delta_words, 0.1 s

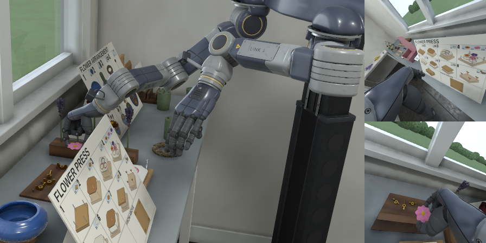R -257 610 1290, -12 97 -20, -88 -1 48, 27, tips 15 17 124, 15 74 125, 6 44 72, -10 40 64, -21 39 58. L 48 464 1049, -1 100 1, 59 0 81, 96, tips 15 12 123, 21 -106 124, 4 -106 125, -13 -107 122, -28 -104 102. Base. Camera 730, 3 37 93, 100 -9 0

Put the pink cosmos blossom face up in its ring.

R right 45 up 4 away 14 tipaway 5 ccw 5 tipright 2 close 3t500502500i500498500m500500500r500500500l500500500 L right 0 tipaway 0 B500500500
